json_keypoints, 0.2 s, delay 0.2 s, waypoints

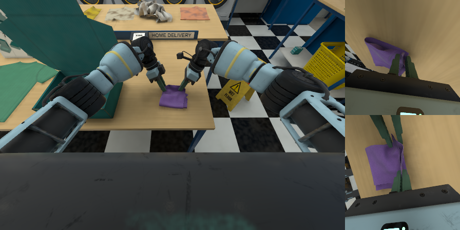R 602 -46 30, -15 45 -88, 97 -9 -21, 2. L 607 44 26, -24 -39 -89, 97 -10 -22, 16. Base. Head 0 60. Camera 176 0 486, 50 0 -87, 0 -100 0
{"right": {"points": [619.3, -99.5, 136.2, 590.8, -45.1, 32.5, 612.5, -47.1, 27.9]}, "left": {"points": [635.8, 91.1, 133.0, 624.7, 42.3, 22.4, 589.8, 45.8, 30.3]}, "base": [0.0, 0.0, 0.000], "head": [-0.001, 1.049]}

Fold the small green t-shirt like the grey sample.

{"right": {"points": [635.6, -99.6, 141.7, 603.8, -44.5, 38.3, 639.4, -47.8, 32.0]}, "left": {"points": [651.1, 91.0, 139.2, 644.9, 42.3, 28.2, 609.6, 45.8, 34.5]}, "base": [0.6, -0.1, 0.000], "head": [-0.003, 1.038]}
